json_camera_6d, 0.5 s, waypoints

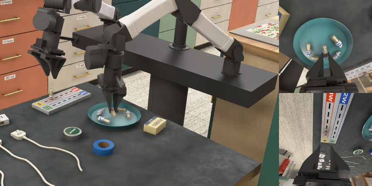R -297 -64 1513, -26 95 15, 81 30 -51, 32. L -89 55 1479, -14 84 53, -94 6 -35, 15. Camera 697, 8 -91 -41
{"right": {"position": [-0.297, -0.064, 1.513], "rotation": [0.532, 0.010, 0.847, 0.807, 0.299, -0.510], "gripper": 0.032}, "left": {"position": [-0.089, 0.055, 1.479], "rotation": [0.325, 0.543, -0.775, -0.936, 0.065, -0.347], "gripper": 0.015}}

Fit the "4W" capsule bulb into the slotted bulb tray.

{"right": {"position": [-0.282, -0.060, 1.501], "rotation": [0.378, 0.005, 0.926, 0.888, 0.279, -0.364], "gripper": 0.032}, "left": {"position": [-0.054, 0.034, 1.461], "rotation": [0.818, 0.485, -0.309, -0.531, 0.431, -0.730], "gripper": 0.011}}
